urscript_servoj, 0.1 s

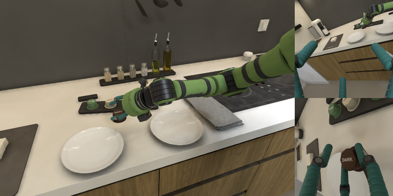R joints -13 47 10 116 0 -77 -84, 441 -548 88, 50 -64 -58, -86 -29 -41, 49. L joints 10 39 3 124 -70 64 -41, 422 111 294, 26 -96 -8, -96 -26 5, 102. Torso joints 838. Camera 494 -25 448, -27 -81 -51, -95 32 -2
servoj([-0.2278, 0.8273, 0.1763, 2.0166, 0.0062, -1.3418, -1.4669]) # right
rq_move(132) # right
servoj([0.1766, 0.6722, 0.0555, 2.1668, -1.2264, 1.1144, -0.7165]) # left
rq_move(0) # left
set_torso([0.838])

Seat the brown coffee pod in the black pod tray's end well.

servoj([-0.4162, 0.8172, 0.3866, 2.0283, 0.0268, -1.3381, -1.4390]) # right
rq_move(156) # right
servoj([0.1766, 0.6727, 0.0555, 2.1676, -1.2274, 1.1136, -0.7153]) # left
